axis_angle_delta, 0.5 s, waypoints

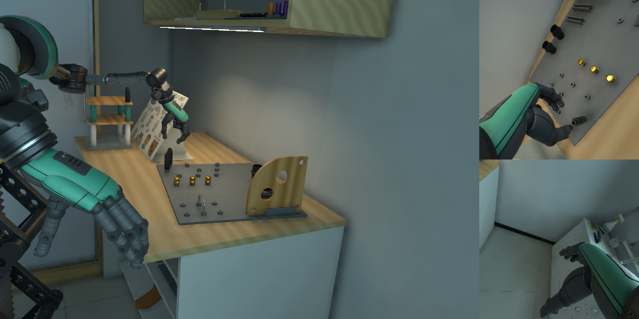R 401 -548 1035, 0 0 -100, 100 0 0, 96, tips 15 -12 123, 21 106 124, 4 106 125, -13 107 122, -28 104 102. L 453 396 948, -22 19 -96, -97 1 23, 36, tips 15 -21 124, 24 -72 125, 7 -73 125, -10 -40 66, -21 -39 59. Base. Camera 520 -1010 1303, 12 95 -29, 99 -10 8

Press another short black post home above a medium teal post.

right position: 0.0 0.0 0.0; rotation: 0.20 -0.97 0.12 0.1
left position: 0.5 -0.1 -0.6; rotation: -0.09 -0.42 0.90 33.1; gripper: 3.6; thumb: 0.1 0.0 0.0; index: 0.0 0.1 0.0; middle: 0.0 -0.1 0.0; ring: 0.0 0.0 0.0; little: 0.0 0.0 0.0
base: 0.0 0.0 0.0
